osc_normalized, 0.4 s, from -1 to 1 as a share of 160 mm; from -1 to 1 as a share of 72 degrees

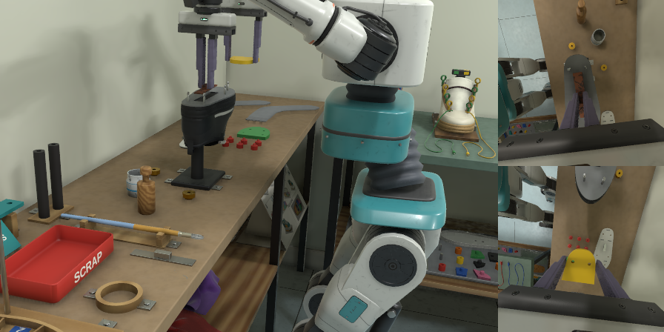R 432 -278 263, 0 0 -100, 100 1 0, 72. L 433 21 237, 0 0 -100, 100 3 0, 11. Base. Camera -19 1282 485, 24 -91 -32, -96 -27 4

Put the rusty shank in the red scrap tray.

[0.000, 0.000, 0.000, 0.000, 0.000, 0.000, -0.03, 0.074, 0.570, 0.148, -0.001, 0.003, 0.411, 1.00, 0.000, 0.000, 0.000]
